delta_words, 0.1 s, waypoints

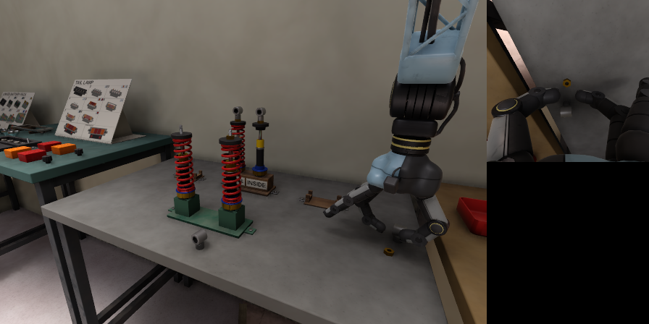R 304 297 446, 0 100 0, -69 0 73, 24, tips 0 -25 158, 30 124 157, 0 23 160, -30 124 157. Camera 343, 0 30 95, 100 0 0

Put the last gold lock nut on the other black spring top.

R down 36 cw 1 close 3t500503500i500500500m500498500r500500500
